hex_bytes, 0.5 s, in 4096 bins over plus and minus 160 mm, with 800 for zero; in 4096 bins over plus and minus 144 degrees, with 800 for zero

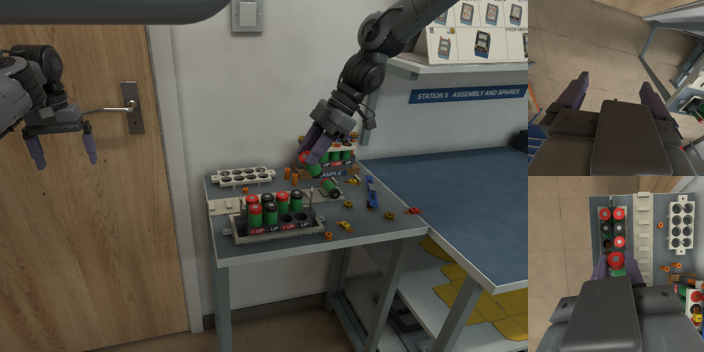R 108 317 658, -50 86 -11, -36 -9 93, 31. L -436 334 642, 0 100 0, 95 0 30, 94. Base. Camera 507, 1 49 87, 100 -2 0

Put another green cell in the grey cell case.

9477418FE6CC90794BFFF800800800800800800000800800800
